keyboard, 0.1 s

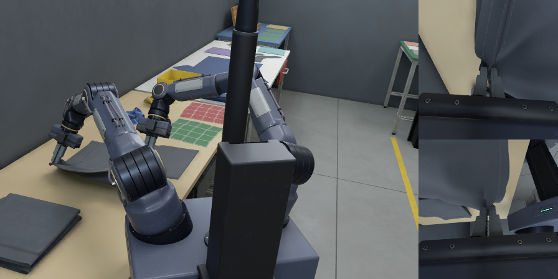R -163 641 1228, -19 79 -59, 95 0 -30, 3. L -514 746 1334, -36 89 -28, 92 28 -28, 4. Base. Camera 1633, 3 42 91, 100 -8 0

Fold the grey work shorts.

R> s1 x3 L> s1 x4 B 2 -1 0.0
